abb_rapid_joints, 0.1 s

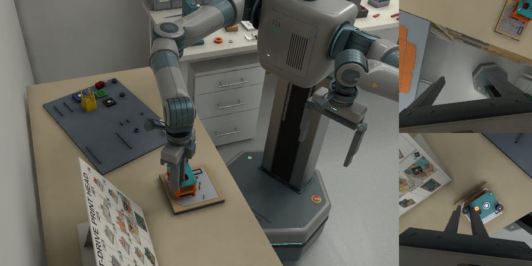R joints 93 1 -95 57 -86 88 -53, 721 49 100, 1 -1 -100, -95 -32 0, 28. L joints 110 66 -87 124 109 -103 61, 454 347 251, 0 0 -100, 0 -100 0, 128. Torso joints 642. Base. Camera 1342 647 1043, -58 -49 -66, -67 74 4
T_ROB_R: MoveAbsJ [92.5,0.5,-94.6,56.6,-86.1,87.5,-53.0], vmax, fine, tool0;
T_ROB_R: g_MoveTo 27.7;
T_ROB_L: MoveAbsJ [109.6,65.5,-86.7,124.3,108.9,-102.7,61.2], vmax, fine, tool0;
T_ROB_L: g_MoveTo 128.0;
Set_torso [641.6];
Set_base [0.0,0.0,0.0];

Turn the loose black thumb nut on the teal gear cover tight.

T_ROB_R: MoveAbsJ [92.1,0.6,-93.8,56.4,-86.6,87.9,-89.2], vmax, fine, tool0;
